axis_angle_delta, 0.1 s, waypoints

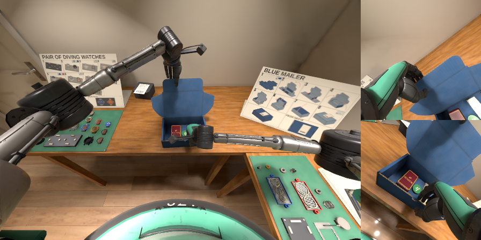R 397 -49 939, 1 1 -100, 99 11 1, 21, tips 16 31 123, 21 67 125, 4 67 125, -13 65 122, -28 67 109. L 605 19 1136, 0 1 -100, -100 -2 0, 29, tips 15 -26 124, 21 -69 125, 4 -70 125, -12 -70 122, -28 -72 109. Base. Head 0 48. Camera 85 0 1449, 66 0 -75, 0 -100 0

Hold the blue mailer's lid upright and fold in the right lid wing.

right position: -0.1 0.0 0.0; rotation: 0.60 0.53 0.60 0.8; gripper: 1.6; thumb: -0.1 -0.1 0.1; index: 0.0 -0.4 0.1; middle: 0.0 -0.6 0.0; ring: 0.0 -0.7 0.0; little: 0.0 -0.7 0.0
left position: -0.3 0.0 -1.7; rotation: -0.94 0.01 -0.33 0.2; gripper: 2.0; thumb: 0.0 -0.3 0.0; index: 0.0 0.7 0.0; middle: 0.0 0.6 0.0; ring: 0.0 0.6 0.0; little: 0.0 0.5 0.0
base: 0.0 0.0 0.0
head: 0.0 -0.2
